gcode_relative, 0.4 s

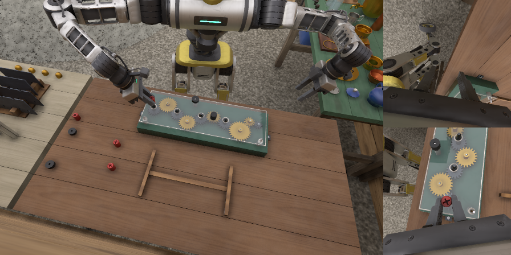R 332 -206 951, -10 50 -86, 98 19 -1, 21. L 260 373 948, -3 -37 -93, 100 -9 0, 48. Base. Camera 809 -50 1559, -51 0 -86, -4 100 2

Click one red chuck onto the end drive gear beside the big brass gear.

T1 G91 G1 X0.4 Y1.0 Z-1.6 A0.0 B0.0 C0.0 S0.0
